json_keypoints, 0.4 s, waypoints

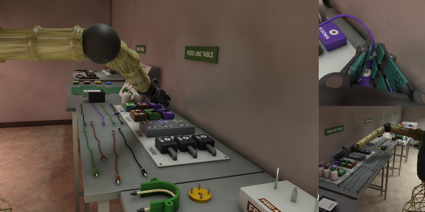R 1016 -121 92, 82 39 -43, 43 -90 0, 12. Camera 214 -1279 378, 54 82 -22, 84 -54 4
{"arm": {"points": [917.6, -167.0, 144.0, 1008.8, -106.4, 92.4, 1022.4, -135.2, 92.5]}}

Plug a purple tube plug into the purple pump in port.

{"arm": {"points": [911.0, -169.2, 146.1, 999.5, -110.8, 88.1, 1012.4, -137.9, 88.2]}}
